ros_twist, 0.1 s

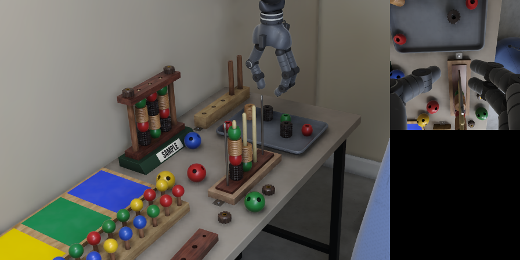R 633 -234 209, 0 1 -100, -100 -5 -1, 43, tips 0 -33 176, 15 32 178, -15 32 178. Base. Camera -247 945 840, 63 -62 -46, -73 -68 -7

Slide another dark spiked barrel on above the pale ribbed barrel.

twist: {linear: {x: 0.034, y: -0.147, z: -0.174}, angular: {x: 0.00, y: 0.01, z: -0.16}}
gripper: {position: 0.043}
thumb: {thumb_x: 0.000, thumb_y: 0.000, thumb_z: 0.000}
index: {index_x: 0.000, index_y: 0.000, index_z: 0.000}
middle: {middle_x: 0.000, middle_y: 0.000, middle_z: 0.000}
cmd_vel: {linear: {x: 0.000, y: 0.000}, angular: {z: 0.00}}
